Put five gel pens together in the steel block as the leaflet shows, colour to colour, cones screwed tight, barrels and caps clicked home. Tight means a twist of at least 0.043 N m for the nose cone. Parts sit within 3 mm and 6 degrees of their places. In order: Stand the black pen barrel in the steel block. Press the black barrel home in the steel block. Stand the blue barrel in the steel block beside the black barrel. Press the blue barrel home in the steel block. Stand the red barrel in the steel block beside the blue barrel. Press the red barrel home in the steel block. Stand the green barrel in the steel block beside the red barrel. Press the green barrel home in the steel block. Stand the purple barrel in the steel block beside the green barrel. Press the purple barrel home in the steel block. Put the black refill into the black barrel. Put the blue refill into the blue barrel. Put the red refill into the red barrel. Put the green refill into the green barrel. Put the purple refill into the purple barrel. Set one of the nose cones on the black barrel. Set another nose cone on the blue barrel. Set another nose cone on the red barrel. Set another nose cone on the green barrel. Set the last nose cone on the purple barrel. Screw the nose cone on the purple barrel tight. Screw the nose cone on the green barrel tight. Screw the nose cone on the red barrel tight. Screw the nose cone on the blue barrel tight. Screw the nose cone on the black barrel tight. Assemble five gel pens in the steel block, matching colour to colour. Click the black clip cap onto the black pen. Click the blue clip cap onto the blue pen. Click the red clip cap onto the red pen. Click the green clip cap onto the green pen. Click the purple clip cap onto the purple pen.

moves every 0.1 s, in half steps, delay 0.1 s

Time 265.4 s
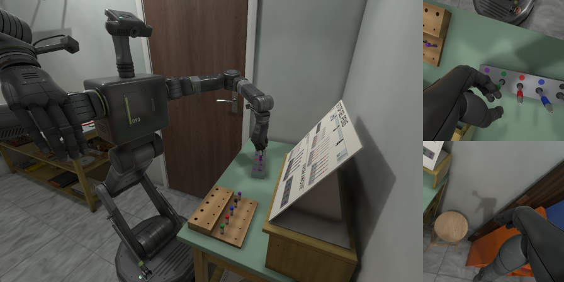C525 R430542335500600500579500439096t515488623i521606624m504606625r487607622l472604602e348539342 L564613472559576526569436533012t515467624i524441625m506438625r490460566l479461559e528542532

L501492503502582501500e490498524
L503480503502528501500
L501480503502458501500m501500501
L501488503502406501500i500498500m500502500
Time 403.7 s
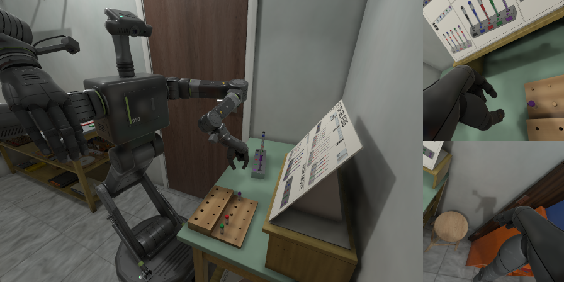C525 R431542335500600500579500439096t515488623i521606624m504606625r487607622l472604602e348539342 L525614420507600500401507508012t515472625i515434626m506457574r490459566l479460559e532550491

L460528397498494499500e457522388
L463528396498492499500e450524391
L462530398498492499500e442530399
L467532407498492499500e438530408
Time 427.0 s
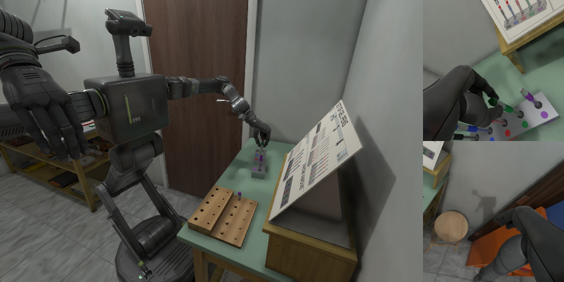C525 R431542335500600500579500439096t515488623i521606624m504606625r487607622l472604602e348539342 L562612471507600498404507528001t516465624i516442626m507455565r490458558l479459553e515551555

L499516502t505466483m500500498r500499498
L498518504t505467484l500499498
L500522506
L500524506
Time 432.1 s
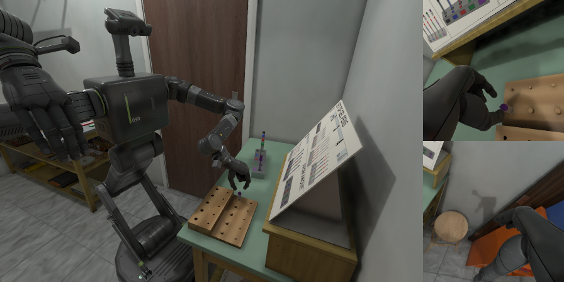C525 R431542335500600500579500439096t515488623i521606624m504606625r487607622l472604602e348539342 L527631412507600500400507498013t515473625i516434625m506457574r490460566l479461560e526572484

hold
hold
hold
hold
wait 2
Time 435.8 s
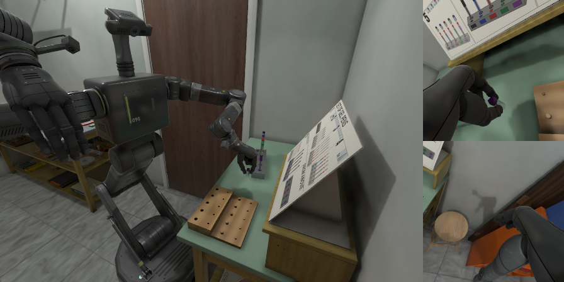C525 R431542335500600500579500439096t515488623i521606624m504606625r487607622l472604602e348539342 L538620428507600499401507509001t515465625i515440626m507456567r491459559l479460553e531564504

L551440575500514500500e493458603
L551442575500512500500m500500499r500499499e485460600
L551444577500512500500e478462597
L553446578500512500500
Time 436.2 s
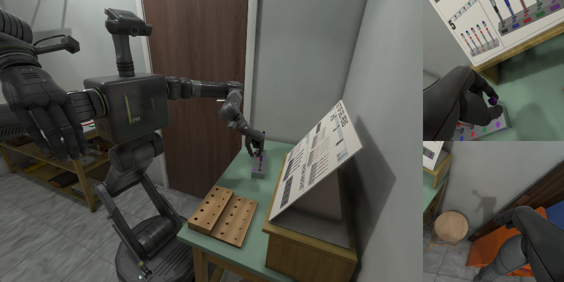C525 R431542335500600500579500439096t515488623i521606624m504606625r487607622l472604602e348539342 L549607445507600499402507520002t515465625i515440626m507455565r490458558l479459553e528553530

L550454572500512500500
L546470566500512500500
L534492549500508500500
L517516526500504500500
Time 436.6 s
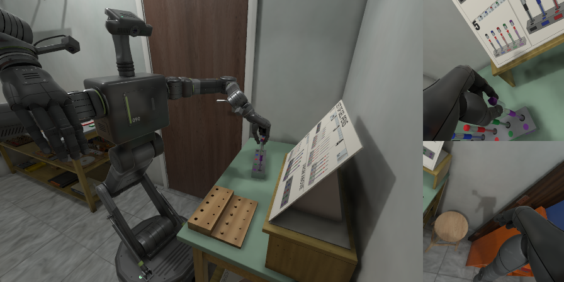C525 R431542335500600500579500439096t515488623i521606624m504606625r487607622l472604602e348539342 L557600457507600498404507527002t515465625i515440626m507456565r490458558l479459553e523550542

L503524508
L500516500
hold
hold
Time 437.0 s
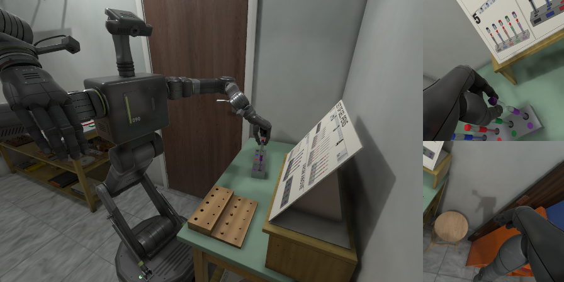C525 R431542335500600500579500439096t515488623i521606624m504606625r487607622l472604602e348539342 L558604459507600498404507528002t515465625i515440626m507456565r490458558l479459553e521551546

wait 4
L501500498
hold
hold
hold
L498508499
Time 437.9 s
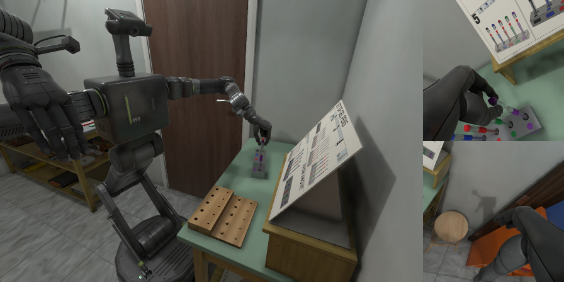C525 R431542335500600500579500439096t515488623i521606624m504606625r487607622l472604602e348539342 L558604459507600498404507528002t515465625i515440626m507456565r490458558l479459553e522551545

L497518501
L497526501
L500528500
L500530500
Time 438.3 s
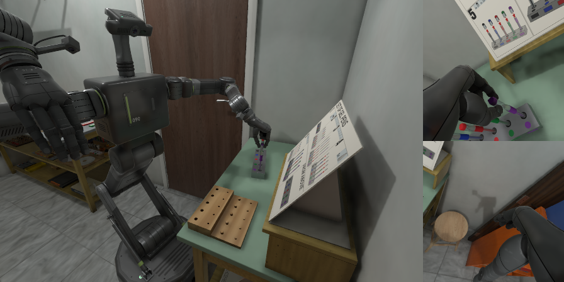C525 R431542335500600500579500439096t515488623i521606624m504606625r487607622l472604602e348539342 L558608459507600498404507528002t515465625i515440626m507456565r490458558l479459553e522552545

L498528499
L498516499
hold
L499500502
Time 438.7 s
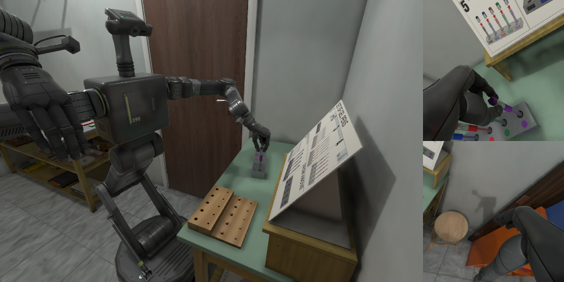C525 R431542335500600500579500439096t515488623i521606624m504606625r487607622l472604602e348539342 L558612458507600498404507528002t515465625i515440626m507456565r490458558l479459553e522554545

hold
hold
Lt502483494i503518493m500500501r500500501
L500500500t504471488i506529486
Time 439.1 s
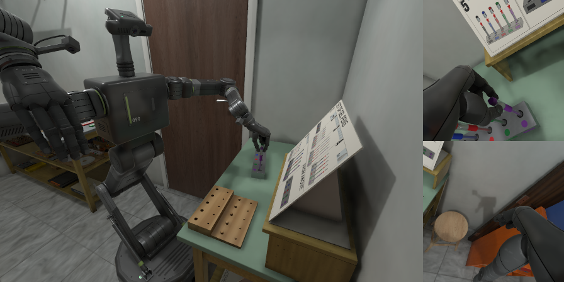C525 R431542335500600500579500439096t515488623i521606624m504606625r487607622l472604602e348539342 L558613459507600498404507528002t515464625i515440626m507456565r490458558l479459553e522554545

L499506502t505464482i507536480m500500499r500499500
L499512502t505463482r500499498l500499499
L500516504
L500520504t506464482i507535480m500500499
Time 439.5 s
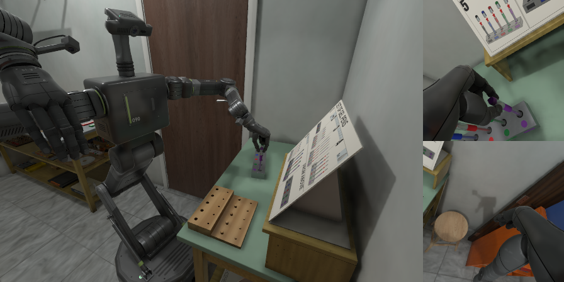C525 R430542335500600500579500439096t515488623i521606624m504606625r487607622l472604602e348539342 L558613459508600498404508528000t514463624i516441626m507455564r490457557l478458552e522554545

L500524506l500500499
L500524506
hold
L500522504
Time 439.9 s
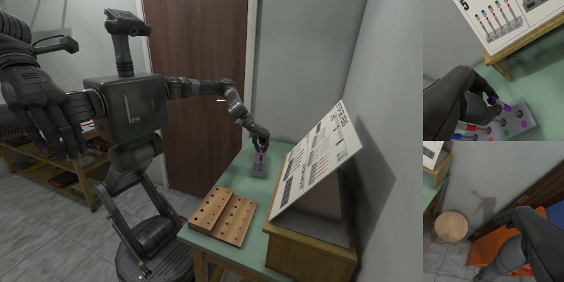C525 R430542335500600500579500439096t515488623i521606624m504606625r487607622l472604602e348539342 L558614459508600497404509528000t514463624i516441626m507455563r490457556l478458551e521554545

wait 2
L499508502t504471487i505529486m500499499r499499499
L501496498t503476490i504524490
L501492498t503480492i503520492
L501488498t503482494i502517493
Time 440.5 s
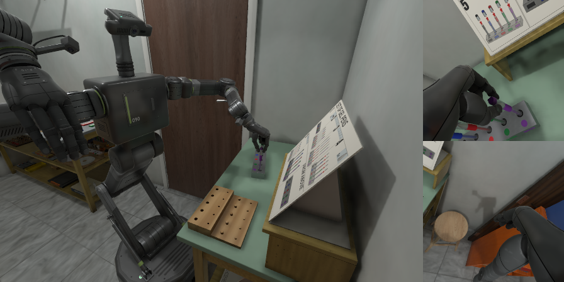C525 R430542335500600500579500439096t515488623i521606624m504606625r487607622l472604602e348539342 L557613459507600498404508527001t514463624i517441626m507455563r490457556l478458551e522554545

L500488500t502485495i501516494
Lt502486495i502514495
Lt502486496i501512496
Lt502487496i502511496
hold
Lt501493498i501505498
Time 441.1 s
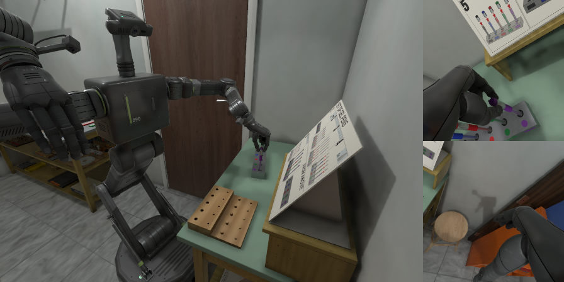C525 R431542335500600500579500439096t515488623i521606624m504606625r487607622l472604602e348539342 L558613459507600498404507528002t514465625i516441626m507454563r489457556l478458551e522554545

Lt500500499i499500500
Lt500501500i500499500
Lt500501500i500499500
Lt500502500i500498500
Lt500503500i499498500
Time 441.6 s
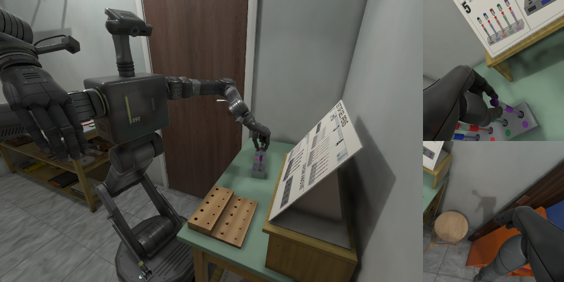C525 R431542335500600500579500439096t515488623i521606624m504606625r487607622l472604602e348539342 L558611459507600498404508528005t514467625i516439626m507454563r489457556l478458551e522554545

Lt500508500i499493500m500502503r500502504l500501503
Lt501509500i500492500m500501503r500501503
L500500500m500500506r500502507l501502506
Lm500500504r500500504l501501503
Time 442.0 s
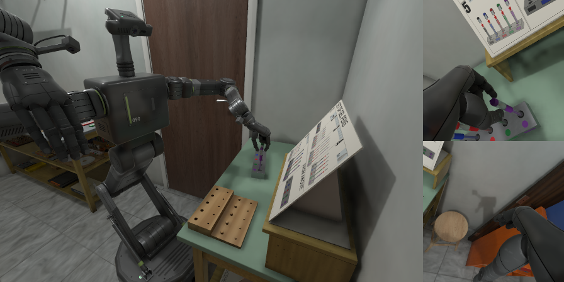C525 R431542335500600500579500439096t515488623i521606624m504606625r487607622l472604602e348539342 L558612459507600498404507528014t514473625i515432626m507456565r490458559l478459553e522554545

Lm499500506r500500504l500500503
Lm499500505r500500502l500500502
Lm500501504r500500502
Lm500500502
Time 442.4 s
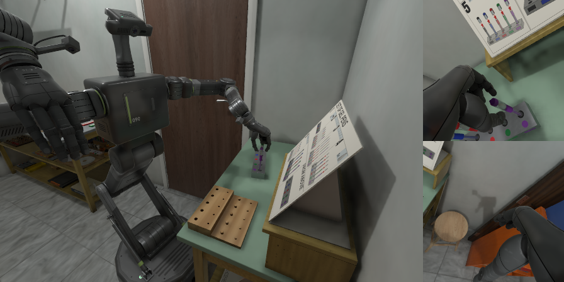C525 R431542335500600500579500439096t515488623i521606624m504606625r487607622l472604602e348539342 L558612459507600498404507528019t515477625i515429626m506456571r490459563l478460557e522554545

L500492500m500500502r500501501l501500501
L500482500m500500501r500501501e501490498
L500468500e500486500
L499458502r500500501l500501501e499484502
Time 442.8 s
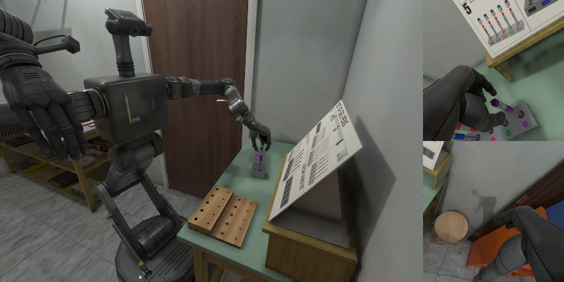C525 R431542335500600500579500439096t515488623i521606624m504606625r487607622l472604602e348539342 L558610458507600498404507528019t515477625i515429626m506456574r490459565l479460559e522552545

L501452513e492480519
L501452535e480480537
L499454560
L497460581
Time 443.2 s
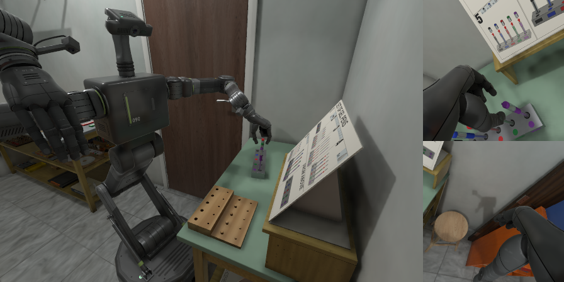C525 R431542335500600500579500439096t515488623i521606624m504606625r487607622l472604602e348539342 L558600463507600498404507528019t515477625i515429626m506457574r490459566l478461560e518549551

L496464594
L497468598
L498472601
L498476601
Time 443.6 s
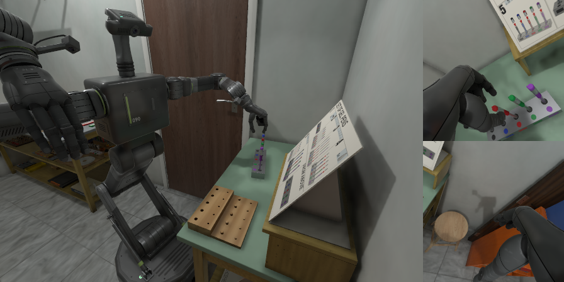C525 R431542335500600500579500439096t515488623i521606624m504606625r487607622l472604602e348539342 L557594481507600498404508528019t515477625i515429626m506457574r490459566l478461560e504546567

L499480599
L499484599
L499492592
L499504582
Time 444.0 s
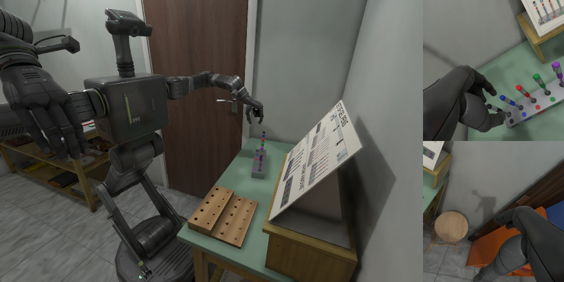C525 R430542336500600500579500439096t515488623i521606624m504606625r487607622l472604602e348539342 L556590499507600498404508528019t515477625i515429626m506457574r490459566l478461560e491545576

L501508556
L501506529
hold
hold
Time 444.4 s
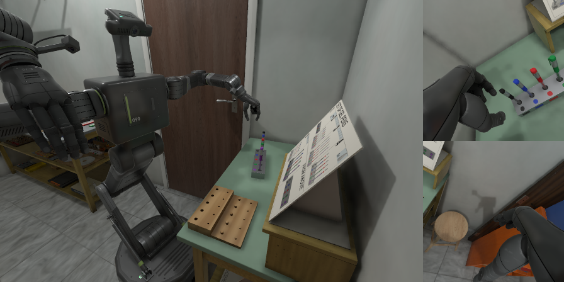C525 R430542336500600500579500439096t515488623i521606624m504606625r487607622l472604602e348539342 L556591511507600498404508528019t515477625i515429626m506457574r490459566l478461560e480544581

hold
hold
L501500498
hold
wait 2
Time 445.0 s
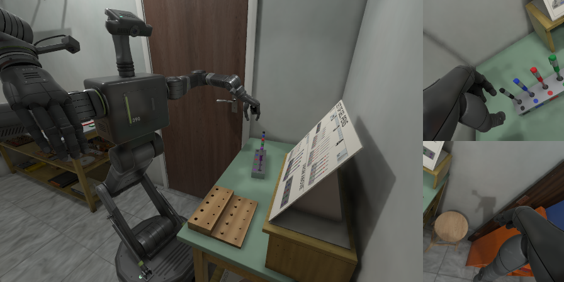C525 R430542336500600500579500439096t515488623i521606624m504606625r487607622l472604602e348539342 L556591511507600498404507528019t515477625i515429626m506457574r490459566l478461560e480544581

hold
L502500496
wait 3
L518490482t500496499i500505499
L535486462t501488497i501512497m500500498r500500498l501499498
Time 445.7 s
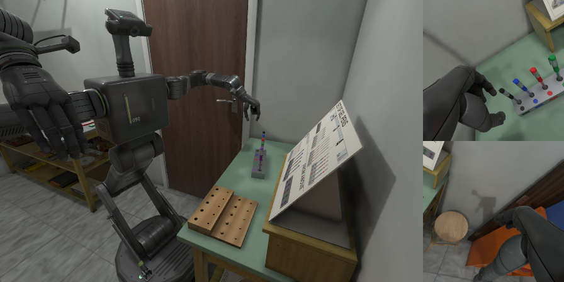C525 R430542336500600500579500439096t515488623i521606624m504606625r487607622l472604602e348539342 L556591511507600498404507528019t515477625i515429626m506457574r490459566l478461560e480544581

L551502445t500495499i500504499m499500500r500501500l501500500
L557524439t501490498i501509498m500500498r500500498l500499499
L551544445t500503501i499498501m500500501r500500501l500500501
L536550459t500495499i500506499m500500499r500500499l500500499
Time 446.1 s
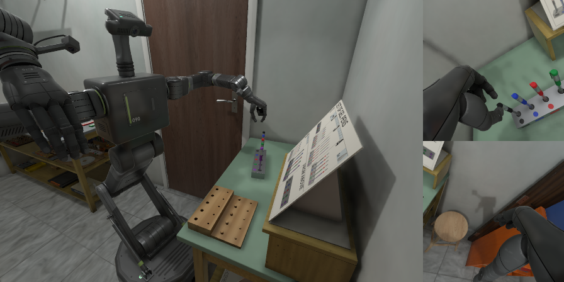C525 R430542335500600500579500439096t515488623i521606624m504606625r487607622l472604602e348539342 L564592502507600498404507528006t515468623i516438624m506457573r490460565l479461559e493545575

L518548477t499506501i499494501m500500502r500500501l500500501
L505538493i499495501
L500522500r500500501
hold
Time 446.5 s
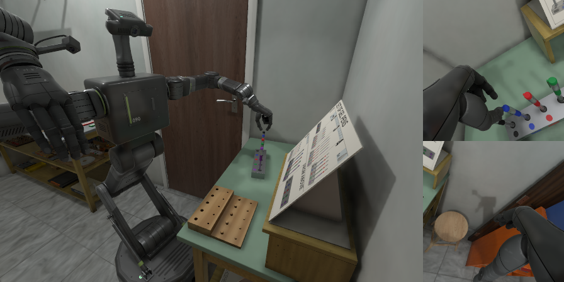C525 R431542335500600500579500439096t515488623i521606624m504606625r487607622l472604602e348539342 L569602497507600498404507528010t515471624i515435625m506457574r490460566l478461560e500546570

Lt500501501
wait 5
L500498500
hold
hold
L503512499
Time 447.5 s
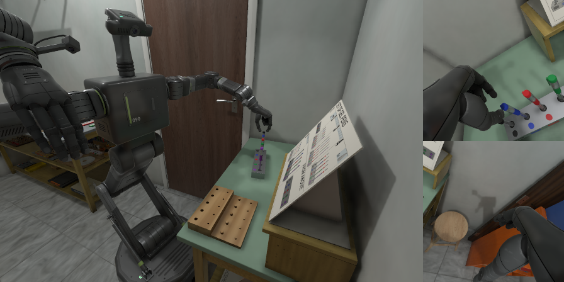C525 R431542335500600500579500439096t515488623i521606624m504606625r487607622l472604602e348539342 L569603497507600498404507528012t514473625i515434625m506457574r490460566l478461560e499546570

L503526499
L503538499
L501540498
L500534500
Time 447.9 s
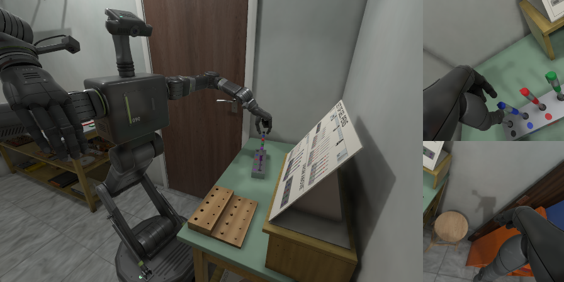C525 R430542335500600500579500439096t515488623i521606624m504606625r487607622l472604602e348539342 L570607497507600498404507528012t514473625i515434625m506457574r490460566l478461560e500546570

L501524498
hold
L498504499
hold
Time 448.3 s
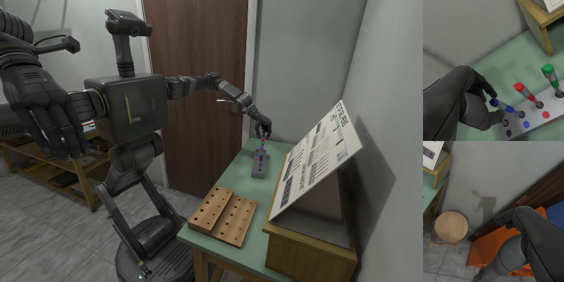C525 R431542335500600500579500439096t515488623i521606624m504606625r487607622l472604602e348539342 L570612497507600498404507528012t514473625i515434625m506457575r490460566l478461560e501547569

hold
hold
Lt500494500i500505500
hold
Lt500494500i500505500
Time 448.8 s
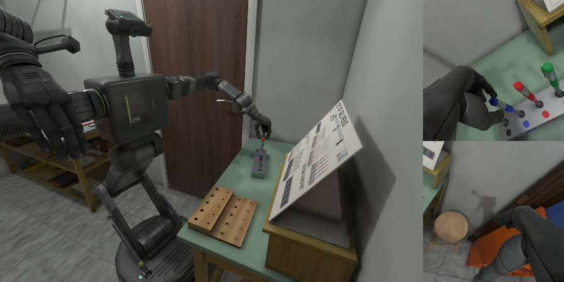C525 R431542335500600500579500439096t515488623i521606624m504606625r487607622l472604602e348539342 L569612497507600498404507528011t515472625i515435625m506457574r490460566l478461560e501547569

Lt501494500i501505500
Lt501495500i501505500
Lt500498499i500502499
Lt501494498i501506498m500500499r500500499l501500499
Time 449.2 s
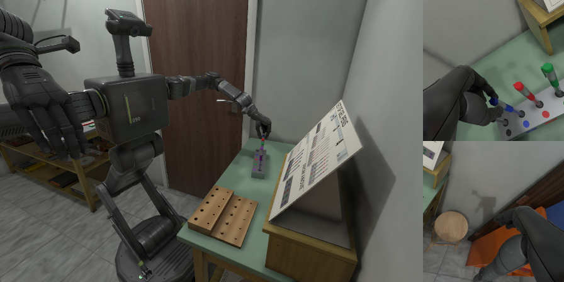C525 R430542335500600500579500439096t515488623i521606624m504606625r487607622l472604602e348539342 L569612497507600498404507528003t515466625i516440626m506457574r490460566l478461560e501546569

Lt501489496i502510496m500500497r500500497l501500497
L501500498t501488496i502511496
L500500496t501488496i502512496m500500497r500500497l501500497
L499500493m500500497r500500497l501500498
Lm500500497l501500498
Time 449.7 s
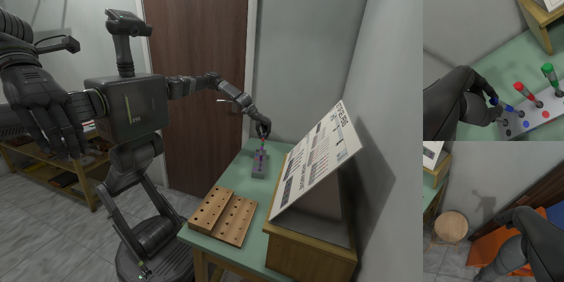C525 R431542336500600500579500439096t515488623i521606624m504606625r487607622l472604602e348539342 L569613497507600498404507528001t515465624i516441625m506456571r490460563l479461557e501547569

L498500495m500500497r500500497l500500498
hold
Lm500500497r500499497l500500498
hold
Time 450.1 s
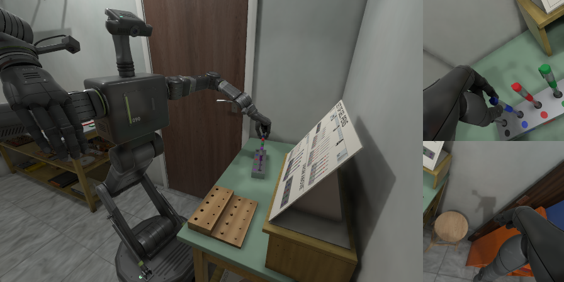C525 R431542336500600500579500439096t515488623i521606624m504606625r487607622l472604602e348539342 L569613496507600498404507528001t515465624i516441625m506456567r490460559l479460554e502547569

Lm500500497r500499498l500499498
hold
Lm500499498r500499499
Lt501492497i501509497
Lt500497499i500503499m500500501
Lt500501500i500499500r500501500
Lt500501500i500499500
Lt500502500i500498500
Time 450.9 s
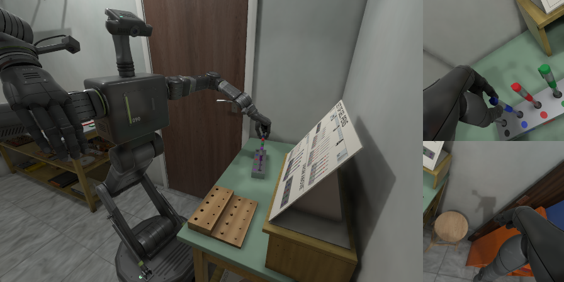C525 R430542335500600500579500439096t515488623i521606624m504606625r487607622l472604602e348539342 L569613496507600498404507528004t515466624i516439626m507456565r490459557l478460552e502547569

Lt500502500i500498500
Lt500506500i500494500m500501501r500500502l500500502
Lt500509500i499492500m500499503r500500504l501502503
Li499494500m500499504r500501504l500501505
Lm500500506r500500505l500501503
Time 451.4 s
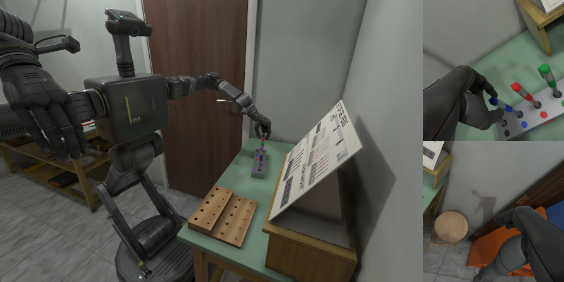C525 R431542335500600500579500439096t515488623i521606624m504606625r487607622l472604602e348539342 L569613496507600498404507528012t515472624i516433625m507456566r490460559l479460553e502547569

Lm500501505r500500504l500500502
Lm500501504r500499503l501500502
L500496500r500500502
L500486500m500500502r500500502l500500502
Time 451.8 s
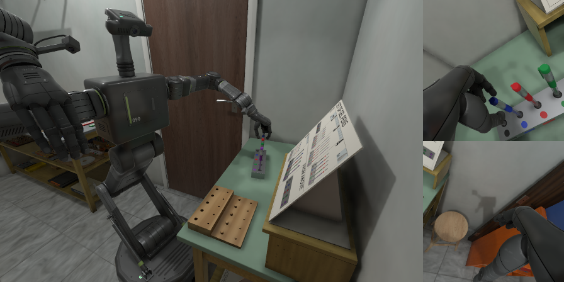C525 R431542335500600500579500439096t515488623i521606624m504606625r487607622l472604602e348539342 L569613496507600498404507528018t515476624i515430626m507457573r491460564l479461558e501547569

L501474498
L501460498l500500501
L497450501
L488440513
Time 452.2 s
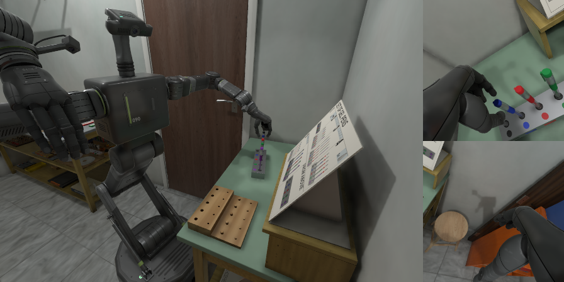C525 R431542335500600500579500439096t515488623i521606624m504606625r487607622l472604602e348539342 L569607496507600498404507527018t515476624i515430626m507457574r491460566l479461559e500546570

L479434526
L462434545e446498536
L451438558
L450462559
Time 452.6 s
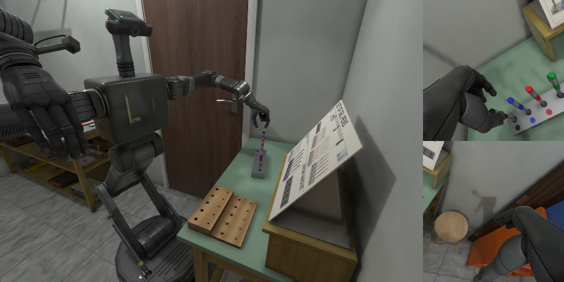C525 R431542335500600500579500439096t515488623i521606624m504606625r487607622l472604602e348539342 L565596501507600498404507528018t515476624i515430626m507457574r491460566l479461559e494545574

L457484554
L475498531
L491500511
hold
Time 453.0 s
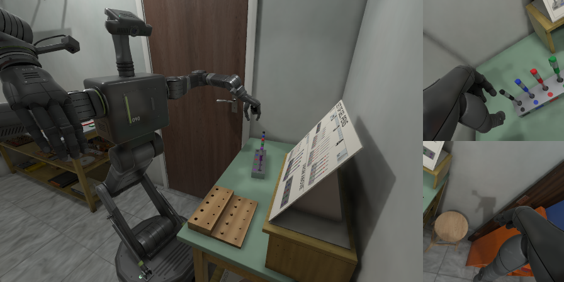C525 R430542336500600500579500439096t515488623i521606624m504606625r487607622l472604602e348539342 L556591511507600498404508528018t515476624i515430626m507457574r491460566l479461559e480544581

hold
hold
hold
hold
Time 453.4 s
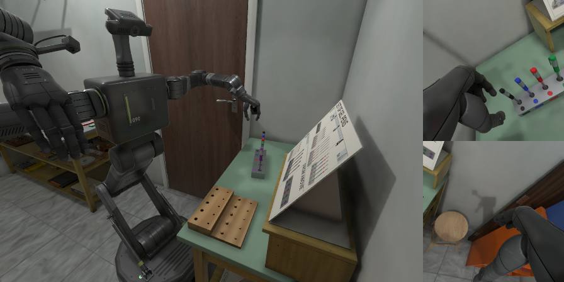C525 R431542336500600500579500439096t515488623i521606624m504606625r487607622l472604602e348539342 L556591511507600498404507528018t515476624i515430626m507457574r491460566l479461559e480544581

hold
hold
hold
hold
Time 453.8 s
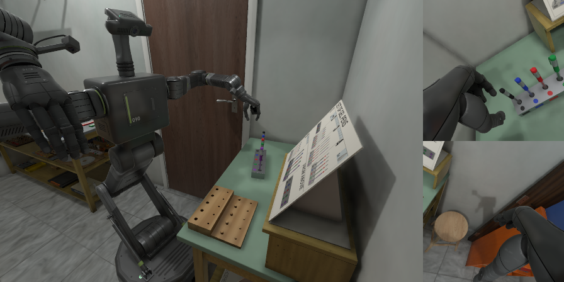C525 R430542336500600500579500439096t515488623i521606624m504606625r487607622l472604602e348539342 L556591511507600498404507528018t515476624i515430626m507457574r491460566l479461559e480544581

hold
hold
hold
hold
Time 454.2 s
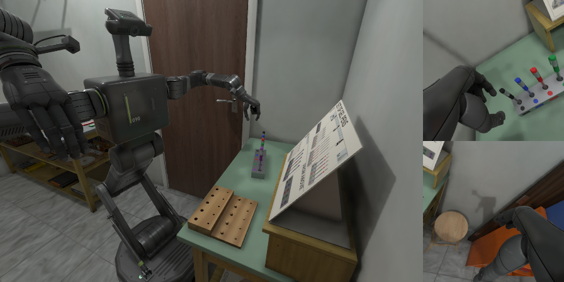C525 R430542336500600500579500439096t515488623i521606624m504606625r487607622l472604602e348539342 L556591511507600498404507528018t515476624i515430626m507457574r491460566l479461559e480544581

done
